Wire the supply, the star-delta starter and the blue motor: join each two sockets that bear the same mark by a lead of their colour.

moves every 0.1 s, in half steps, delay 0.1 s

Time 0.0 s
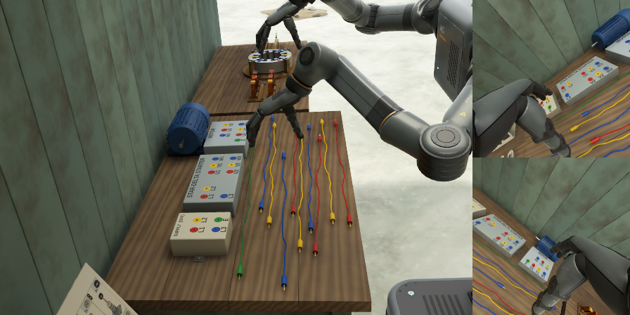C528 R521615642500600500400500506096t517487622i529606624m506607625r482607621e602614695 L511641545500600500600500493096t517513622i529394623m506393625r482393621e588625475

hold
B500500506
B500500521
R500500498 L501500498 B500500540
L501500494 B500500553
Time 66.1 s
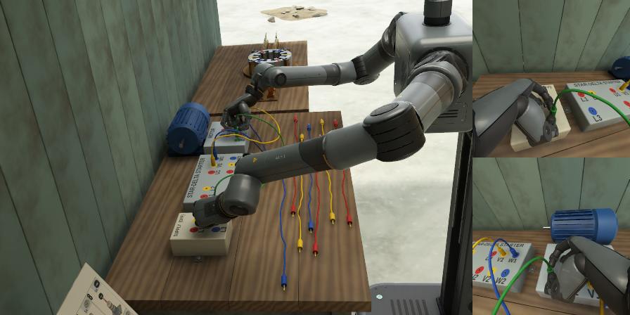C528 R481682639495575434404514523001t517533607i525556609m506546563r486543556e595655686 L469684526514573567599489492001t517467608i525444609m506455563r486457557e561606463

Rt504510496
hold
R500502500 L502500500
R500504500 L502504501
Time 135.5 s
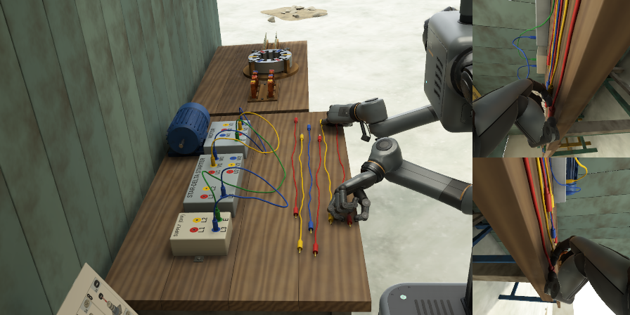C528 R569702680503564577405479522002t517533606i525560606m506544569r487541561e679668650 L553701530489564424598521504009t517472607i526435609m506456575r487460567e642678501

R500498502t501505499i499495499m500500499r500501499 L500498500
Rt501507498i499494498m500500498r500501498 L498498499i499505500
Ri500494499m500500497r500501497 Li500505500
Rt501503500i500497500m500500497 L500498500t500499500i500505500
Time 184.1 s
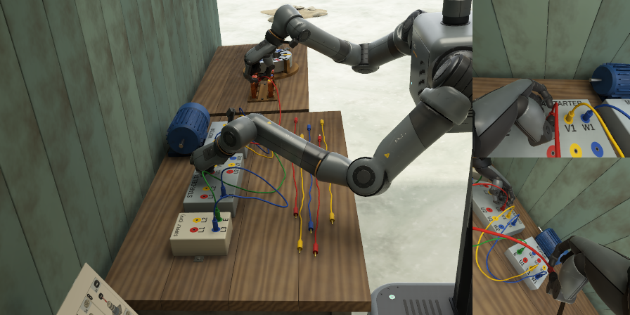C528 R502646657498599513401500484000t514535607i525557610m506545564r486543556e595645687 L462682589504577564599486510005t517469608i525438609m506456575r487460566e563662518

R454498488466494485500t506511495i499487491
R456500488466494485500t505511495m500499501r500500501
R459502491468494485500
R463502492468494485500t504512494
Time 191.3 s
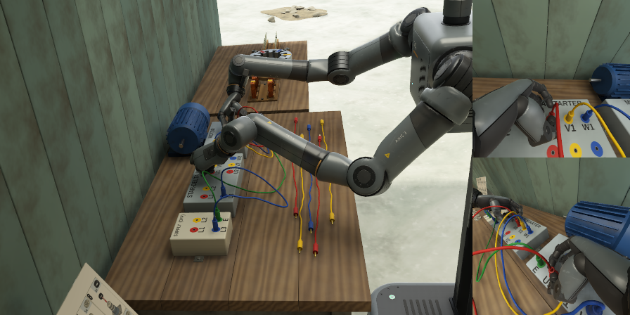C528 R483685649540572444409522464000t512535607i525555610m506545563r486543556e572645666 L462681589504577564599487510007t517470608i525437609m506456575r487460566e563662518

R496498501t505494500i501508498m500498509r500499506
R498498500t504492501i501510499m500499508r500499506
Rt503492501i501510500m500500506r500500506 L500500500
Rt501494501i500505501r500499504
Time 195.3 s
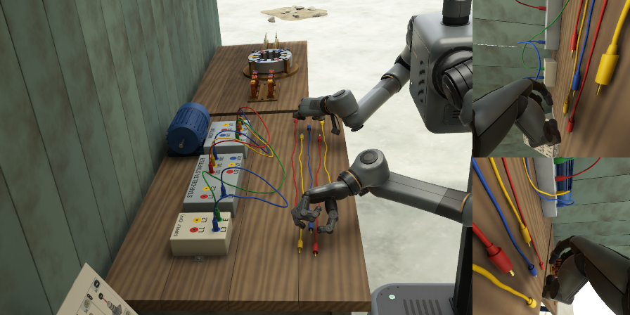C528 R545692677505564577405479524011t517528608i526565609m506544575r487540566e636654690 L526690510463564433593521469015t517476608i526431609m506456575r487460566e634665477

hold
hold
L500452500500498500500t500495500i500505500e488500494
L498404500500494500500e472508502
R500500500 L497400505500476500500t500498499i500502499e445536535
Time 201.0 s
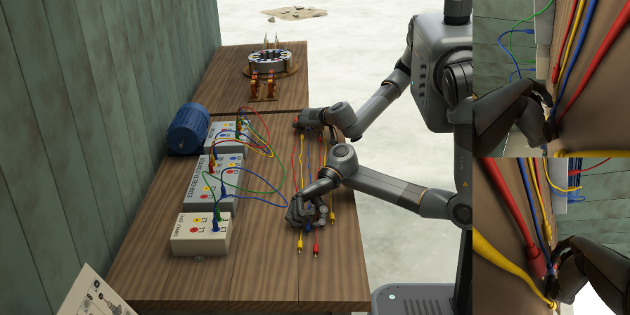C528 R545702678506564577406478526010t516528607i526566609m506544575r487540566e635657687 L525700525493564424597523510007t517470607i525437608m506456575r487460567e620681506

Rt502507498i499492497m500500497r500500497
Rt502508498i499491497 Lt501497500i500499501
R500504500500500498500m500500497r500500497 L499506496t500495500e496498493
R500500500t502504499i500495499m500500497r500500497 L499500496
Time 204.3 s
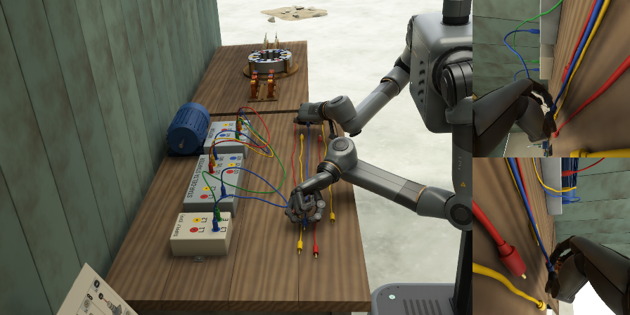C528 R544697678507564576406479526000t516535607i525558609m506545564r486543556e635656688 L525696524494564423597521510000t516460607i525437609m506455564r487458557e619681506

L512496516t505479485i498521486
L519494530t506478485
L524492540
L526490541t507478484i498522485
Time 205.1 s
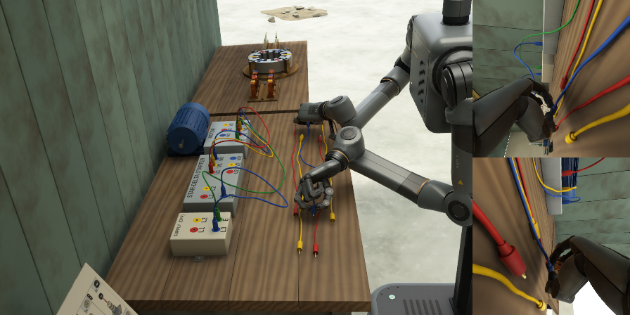C528 R545697678507564576406479526000t516535607i525558609m506545564r486543556e635656688 L533693535494564424597521510000t515460607i525438609m506455564r486458556e621682512

hold
hold
hold
hold
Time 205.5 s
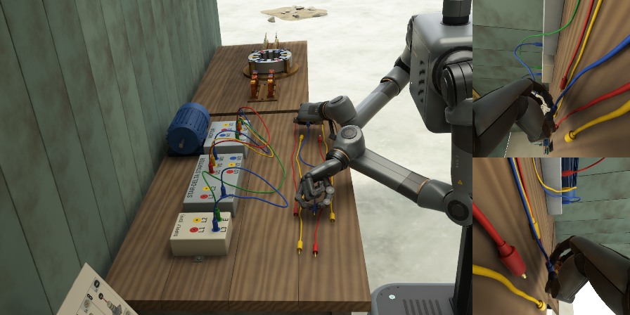C528 R544697678507564576406479526000t516535607i525558609m506545564r486543556e635656688 L533693536494564423597521510000t515460607i525438609m506455564r486458556e621682512

L500500502
hold
hold
R500492500498500500500 L500490500502500500500
R500480500496500501500t503509496i499489493 L500476500504500499500
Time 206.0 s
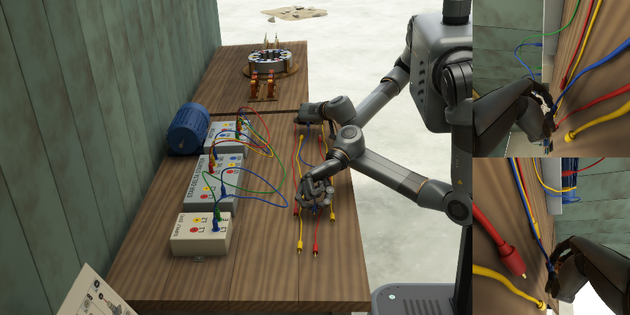C528 R544697678507564576406479526000t516535607i525558609m506545564r486543556e635656688 L533693536494564424597521510000t515460607i525438609m506455564r486458556e621682512

R498462500490500500500 L496454499512500499500
R492446500482500502500e501482514 L489434498522500499500e485502514
R485426497474500504500e498480517 L477412499533502499500e466504531
R476408495470500503500e493486512 L465394500536502498500e446504552
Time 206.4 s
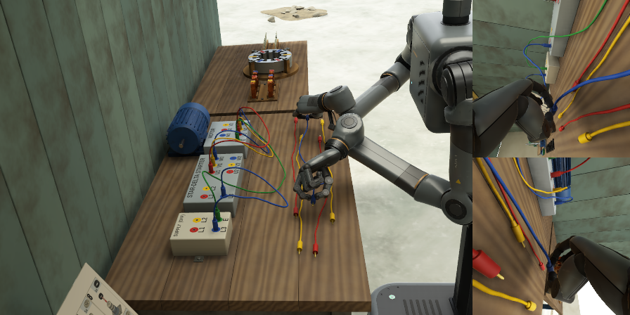C528 R544689678506570571406480527000t516535607i525558609m506545564r486543556e636653690 L532684536494571430597519512000t515460607i525438609m506455564r486458556e619682514

R467396491468500503500t503511495i499488492e476498503 L452386499538500497500e418496570
R457392490466500504500t504513494i499486490e454508496 L441386501538500497500e388482565
R447394486466500504500t504516492i499484488e430514492 L429398510538502497500e366468543
R438400482466500504500t504515493i499484489e409512486 L418414517538502497500t508477484e368456531
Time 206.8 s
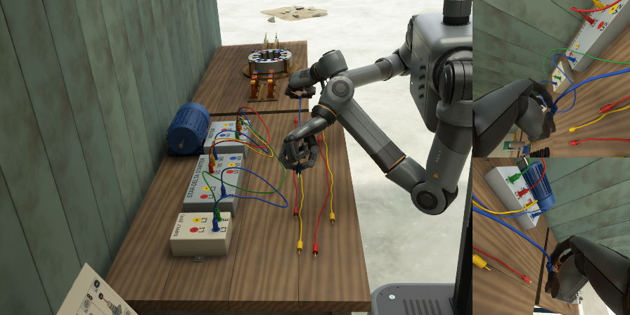C528 R537668676504586552406485532000t516535607i525558609m506545564r486543556e631652691 L522661537496589454598513516000t515460607i525438609m506455564r486458556e601681528

R429414476466500504500t504513494i499486490m500500499e397508481 L410436529538500497500e388450532
R422432475466500504500t503510496i499489493 L407456542539500499500e413450524
R416450474466500506500 L406476557539502501500e428456500
R411466471466500506500t503511495i499488492 L409492566539502501500e438462480
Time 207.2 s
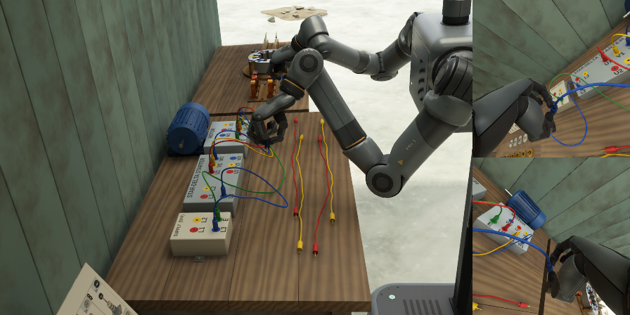C528 R521650670501596528407491535000t516535607i525558609m506545563r486543556e609654687 L503646545498598482598505517000t515460608i525438609m506455564r486458556e576670535

R409484470466500506500t504513494i499486490 L415502577541500499500e447464473
R407494470466500506500t504516492i499484488 L423504586541500499500e453464474
R409500472464500506500t505518490i499482486 L438504595541500499500t508476482e461468474
R412502473464500506500t505520489i499480485m500500501 L451504600541500499500e469472474
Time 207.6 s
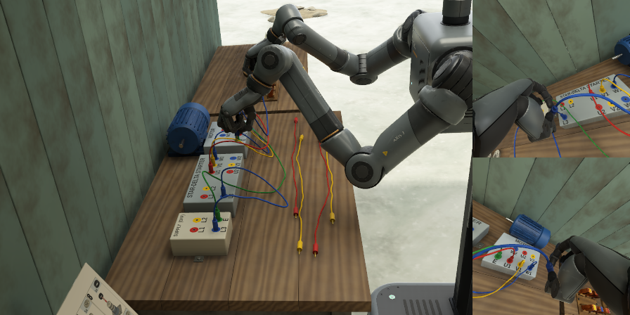C528 R501645663498600502407497537000t516535607i525558609m506545563r486543556e591652680 L485645563500599511599498516000t515460608i525439609m506455564r486458556e563661531

R418502476466500506500t506522487i499479483 L465506596541500499500e479478478
R425502478466500506500 L475506594541500499500e485486481
R434506482466500506500t506523487i498477482 L488508589541500499500t506479485i499518489e494496485
R443514486466500506500 L498510581541500499500t505483489e503504485
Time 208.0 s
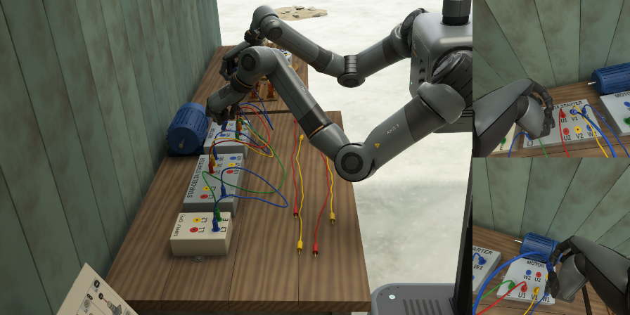C528 R482645656495597475407504536000t516535607i525558609m506545564r486543556e580650672 L477645586503592540599491514000t517453604i525444606m506455564r486458556e557655527

R455528490466502506500 L504518569534500498500t500505503i500498503m500501511r500502510e506508480
R464544494466502506500 L507530558526500498500i500502503e511512485
R474562496468502505500 L506550544516500500500e512514483
R487546499481500505500 L503542524t501502501i499504501e509510484
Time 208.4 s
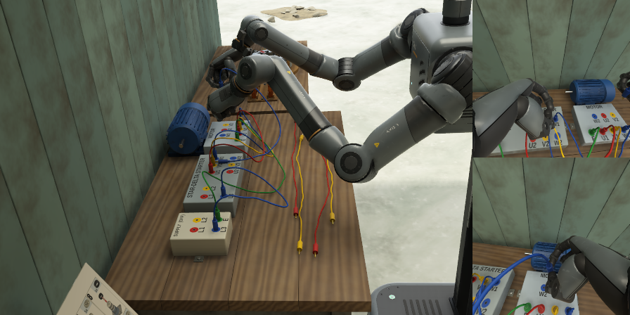C528 R471650653492587451407510534000t516535608i525558609m506545564r486543556e577651666 L477647602505579561599486510000t516456607i525445608m506456572r487460564e557656524

R498520500 Lt502496498i500503498m500500499r500500499
Rt506521488i499479484m500500499 Lt502497499i500501499m500500497r500500497
Rt505517491i499483487r500500499 Li500501499
Rt504512494i499486490m500500498 Lt501498499m500500497r500500497
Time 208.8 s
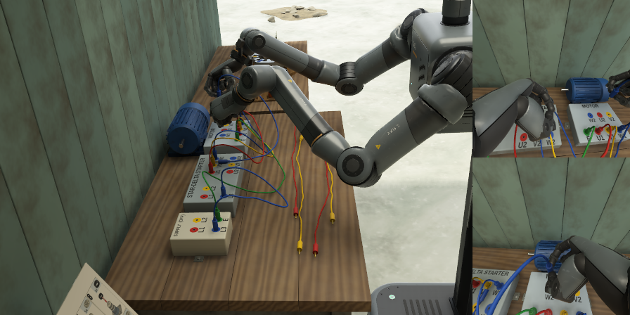C528 R470656652490582444406511533000t516535608i525558609m506545564r486543556e578654665 L478652605504577564599487510000t516457607i524447609m506456573r487460565e558657522

R500500500t504511495i499488491m500500499 Lm500500497r500499498
hold
Rm500500501r500500501
Li500501499r500500499
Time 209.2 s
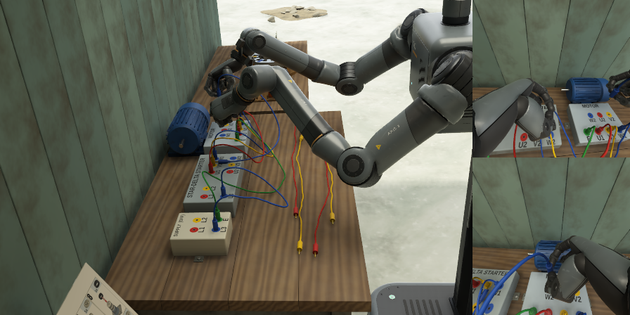C528 R470656652490582444406511533000t517535608i525558609m506545562r486543555e579654665 L478652605504577564599487510000t516457607i524447609m506456570r487459562e558657522

hold
hold
Lt501499499
hold
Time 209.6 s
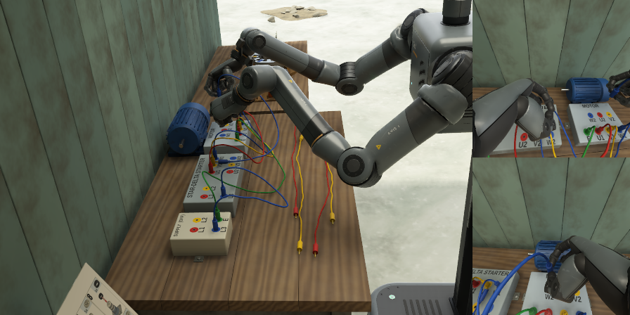C528 R470655652490582444406511533000t517535608i525558609m506545563r486543556e579654665 L478652605504577564599487510000t516457607i525447609m506456569r487459561e558657522

R500504500
R500512500498500500500
R500524500496500501500
R498540500494500501500
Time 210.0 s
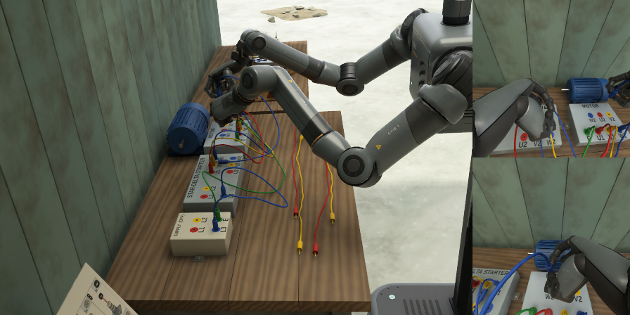C528 R470657652490582443406511533000t517535608i525558609m506545563r486543556e579654665 L478652605504577564599487510000t516457607i525447608m506456569r487459561e558657522

R498552499494500499500
R498556499494500499500
R498558499494500501500
R498554499494500501500
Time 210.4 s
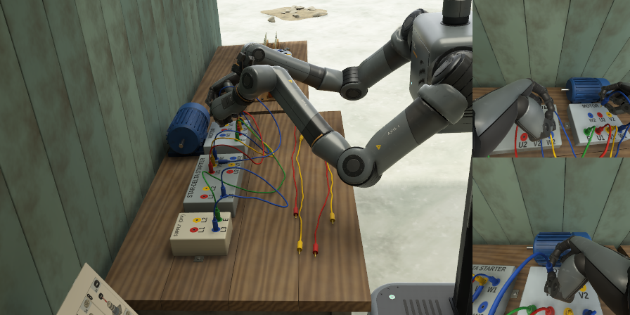C528 R469669652490579440406513532000t517535608i525558609m506545563r486543556e581658663 L478652605504577564599487510000t516457607i525447608m506456569r487459561e558657522

R500548498494500501500
R500536498496500501500
R500522500
Li500501499
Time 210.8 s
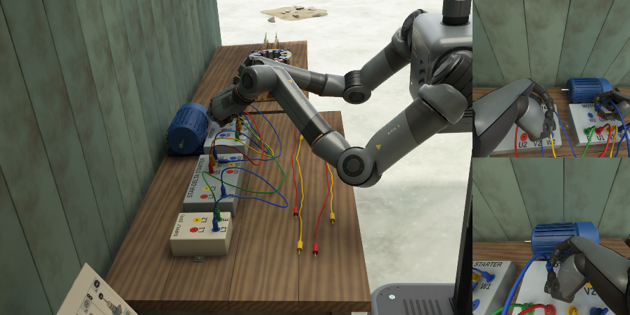C528 R469678651490577437406513532000t517535608i525558609m506545563r486543556e584661662 L478652605504577564599487510000t516457607i525447608m506456569r487459561e558657522

hold
hold
R500508500498500500500
R500516498496500499500
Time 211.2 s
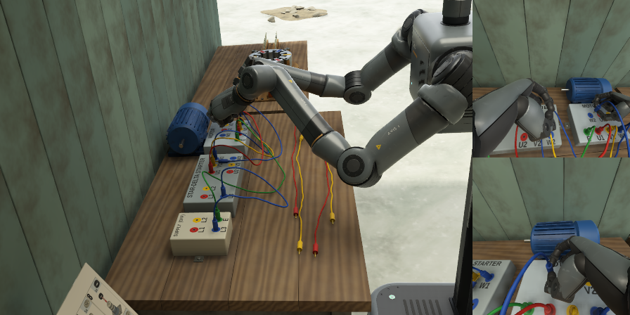C528 R469679651490577437406513532000t517535608i525558609m506545563r486543556e584661661 L478652605504577564599487510000t516457607i525447608m506456569r487459561e558657522

R500518498496500499500
R498516499496500499500
R500514498496502499500
R500508498
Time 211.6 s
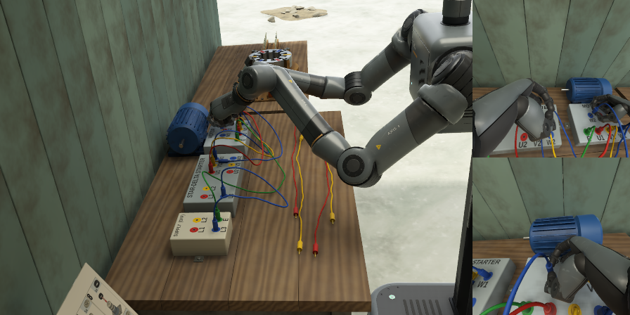C528 R469683651490574434406515531000t517535608i525558609m506545563r486543556e584661661 L478652605504577564599487510000t516457607i525447608m506456569r487459561e558657522

R500506500
R500506500
R500508500
R500508500 Li500501500
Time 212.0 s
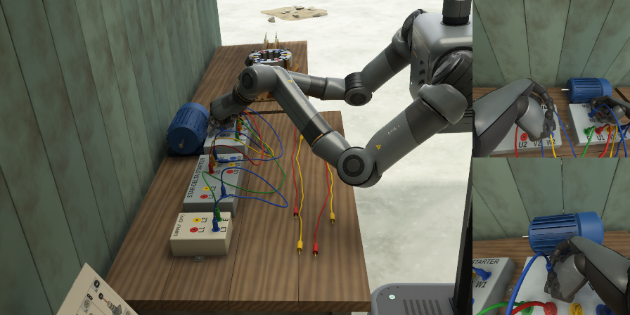C528 R468684651490574434406515532000t517535608i525558609m506545563r486543556e584662660 L478652605504577564599487510000t516457607i525447608m506456569r487459561e558657522

hold
R502502500
Li500500499
hold
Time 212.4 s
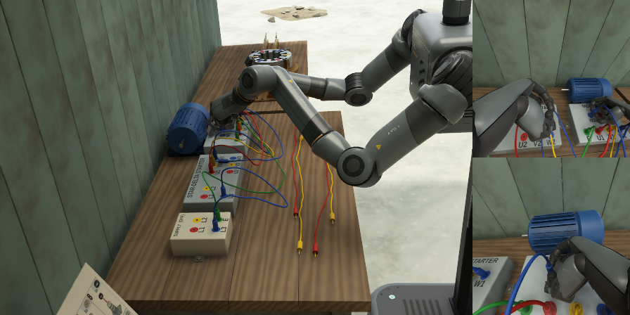C528 R469685651490574434406515532000t517535608i525558609m506545563r486543556e584662660 L478652605504577564599487510000t516457607i525447608m506456569r487459561e558657522

hold
R500502500 Li500501500
R500504500
R500506500
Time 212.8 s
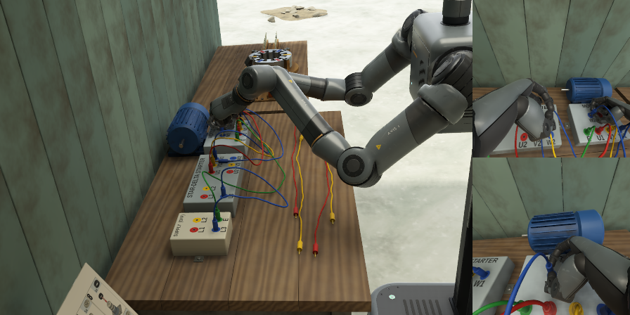C528 R468686651490574434406515532000t517535608i525558609m506545563r486543556e584662660 L478652605504577564599487510000t517457607i525446608m506456569r487459561e558657522

R500508500
R500508498t503514494i499486491
R500508498t503516492i499484489
R500508500t503519490i499482487
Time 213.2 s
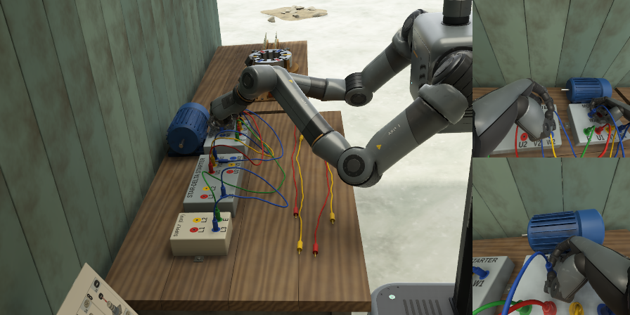C528 R468686651489574434406515532000t518535608i525558609m506545563r486543556e584662660 L478652605504577564599487510000t517457607i525446608m506456569r487459561e558657522

Rt504521488i499480485
Rt504523487i498479484
R500508500t505524486i499478483
hold
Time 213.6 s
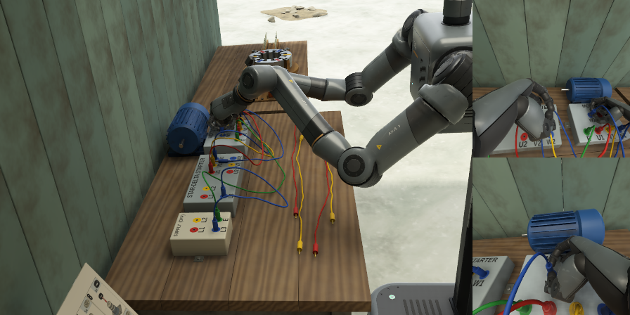C528 R468686651489574434406515532000t517535608i525558609m506545563r486543556e584662660 L478652605504577564599487510000t517457607i525446608m506456569r487459561e558657522

R500510500
R500512500
R500512500
hold
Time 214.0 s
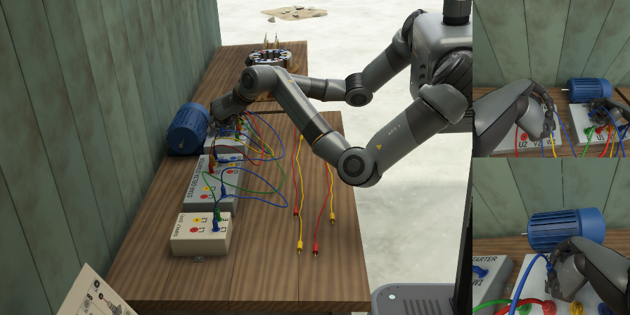C528 R469687651490574434406515532000t516535608i525558609m506545563r486543556e584662660 L478652605504577564599487510000t517457607i525446608m506456569r487459561e558657522

hold
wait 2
R500502500t505520488i499480485 Li500502499
R500498500t502509496i499491495
R500486500500500500500t500499500i500501500
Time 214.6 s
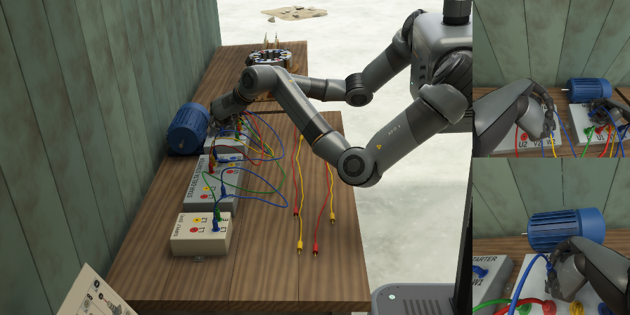C528 R469687651490574434406515532000t516535608i525558609m506545563r486543556e584662660 L478652605504577564599487510000t517457607i525446608m506456569r487459561e558657522

R500472500502500501500
R500460500504500501500t500497500i500502500
R502462500506500501500i500503500 L502498500
R500478500t500498500m500500501 Li500501500
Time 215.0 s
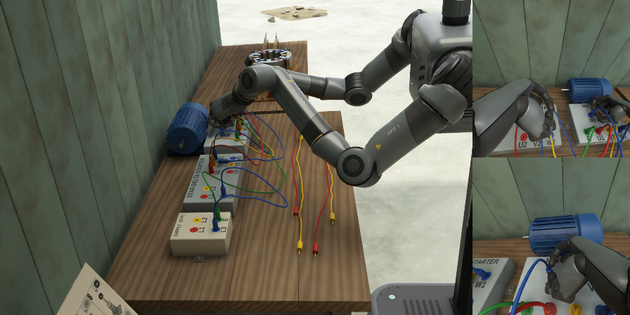C528 R469682651489575435406514532002t516534608i525559609m506545563r486543556e584662660 L478652605504577564599487510000t517457607i525447608m506456569r487459561e558657522

Rt501499500m500499505r500498504
Rm500500506r500499505
R500500500t501499500m500500506r500499505
Rt501503500i500497500m500499508r500499507
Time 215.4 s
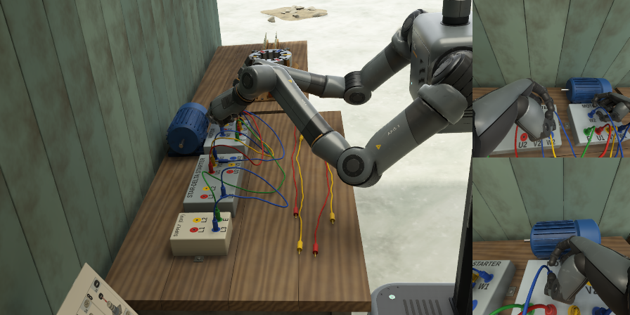C528 R468680651489577437406514532005t516532608i525561609m506544567r487542559e584661661 L478652605504577564599487510000t517457607i525447608m506456569r487459561e558657522

Rt501505500i500495500m500499506
R500502500r500499504
Rt500504500i499495500
Ri500495500
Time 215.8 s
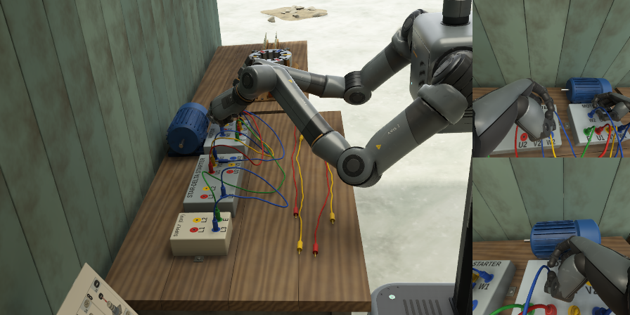C528 R468680651489577437406514532000t517536608i525557609m506544574r487541566e584661661 L478652605504577564599487510000t517457607i525447608m506456569r487459561e558657522

Rt500503500i500495500
Rt500503500i500496500
Rt501505497i500495497
R500504500t503517490i499484488m500500497r500500498
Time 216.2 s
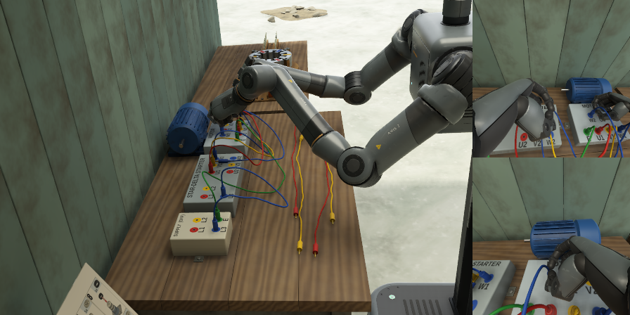C528 R468680651489576436406514532000t517537608i524553610m506544575r487540566e584661661 L478652605504577564599487510000t517457607i525447608m506456569r487459561e558657522

R500516500t505527481i498476479r500500497
R502530500t506529479i498474476m500500497
R502540500m500500497r500500497
R500544500m500500497r500500497
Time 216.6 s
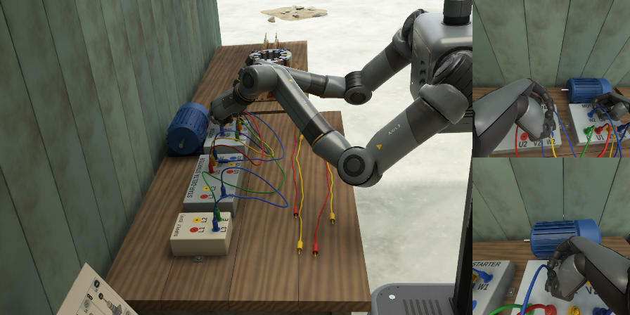C528 R468680651488576436406512532000t517537608i524553610m506544572r487540564e584661661 L478652605504577564599487510000t517457607i525447608m506456569r487459561e558657522

R500544500m500500497
Ri498474477m500500497r500500497
hold
Rm500500497r500501497
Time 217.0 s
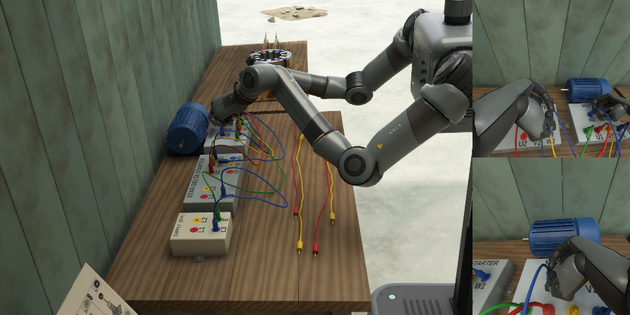C528 R468682652488576436406512533000t517537608i524553609m506544568r487540561e584662661 L478652605504577564599487510000t517457607i525447608m506456569r487459561e558657522

hold
R501534496
R501536496m500501498r500501498
R501538496
R501540496
R501542496
hold
Li500500499
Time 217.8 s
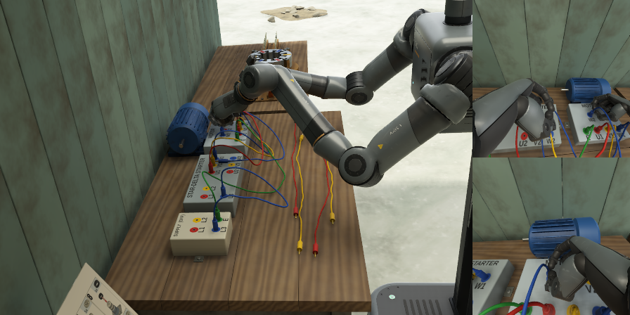C528 R468682652487576436406512533000t517537608i524553609m506545564r486542556e584662661 L479651605504577564599487510000t517457607i525446608m506456569r487459561e558657522

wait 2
R500522498t504519489i499483488 Li500501500
R500504500t501503498i500496498
R500500500t500499500i500501500
R500500498t500498500i500502500
Rt500498500i500503500
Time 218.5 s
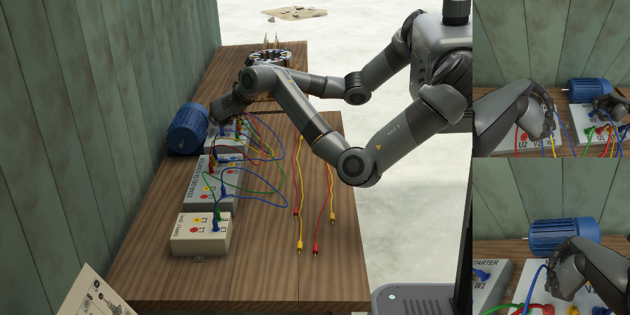C528 R468682652489576436406514532000t516537608i524552609m506545564r486542556e584662661 L477652605504577564599487510000t517457607i525446608m506456569r487459561e558657522

R501496496t500496500i500506500m500500502r500499502
Rt501495499i501507500m500499505r500499505
R500498498t501497499m500498507r500498507
Rm500499507r500498506
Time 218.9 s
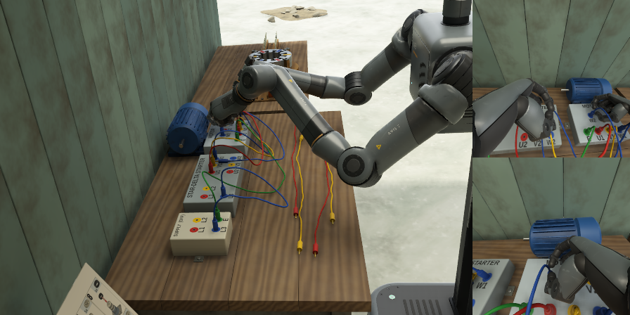C528 R468681651489577437406514532002t517533608i525558609m506545566r487541558e584661661 L478652605504577564599487510000t517457607i525446608m506456569r487459561e558657522

Rm500500506r500499505
R501500498
Rr500501502
Rm500500501 L502500500498502500500
